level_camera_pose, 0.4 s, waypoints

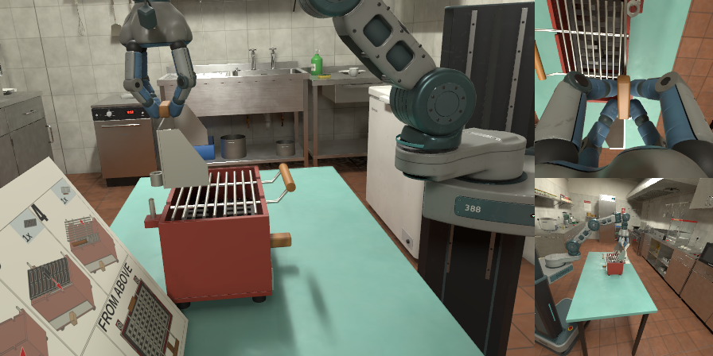R -171 105 709, 1 100 0, -80 0 60, 20, tips 0 -20 156, 20 0 156, 0 19 157, -20 0 157. Base. Camera 400, -1 31 95, 100 4 0
R457526427501600500420500560020t500500500i500500500m500500500r500500500 B500500500

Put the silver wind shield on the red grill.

R456528424501600500423500564006t500524485i464500474m500463472r537500472
